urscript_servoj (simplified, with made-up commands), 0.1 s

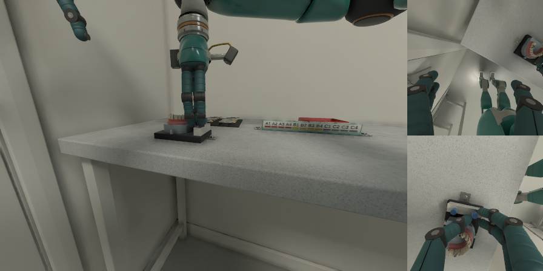R joints 118 44 -70 96 101 -98 -92, 474 -26 49, -7 -3 -100, -99 16 7, 10, tips 0 -14 145, 12 13 147, -12 13 147. L joints 162 -17 111 107 62 99 -146, 452 231 193, 0 0 -100, 0 -100 0, 126, tips 0 75 145, 12 -74 147, -12 -74 147. Torso joints 371. Base. Camera 186 -10 83, 96 -10 -24, -11 -99 0
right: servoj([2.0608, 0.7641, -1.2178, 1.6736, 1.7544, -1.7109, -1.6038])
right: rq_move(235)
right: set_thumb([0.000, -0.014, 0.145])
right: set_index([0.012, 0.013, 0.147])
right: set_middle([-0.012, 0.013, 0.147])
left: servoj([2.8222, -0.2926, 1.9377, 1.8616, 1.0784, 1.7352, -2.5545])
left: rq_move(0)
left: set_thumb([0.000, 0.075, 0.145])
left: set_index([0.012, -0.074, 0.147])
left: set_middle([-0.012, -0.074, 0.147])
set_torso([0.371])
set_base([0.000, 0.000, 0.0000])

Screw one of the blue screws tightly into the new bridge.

right: servoj([2.0590, 0.7652, -1.2180, 1.6763, 1.7531, -1.7099, -1.6028])
right: rq_move(254)
right: set_thumb([0.000, -0.009, 0.145])
right: set_index([0.012, 0.007, 0.147])
right: set_middle([-0.012, 0.007, 0.147])
set_base([0.000, 0.000, 0.0001])
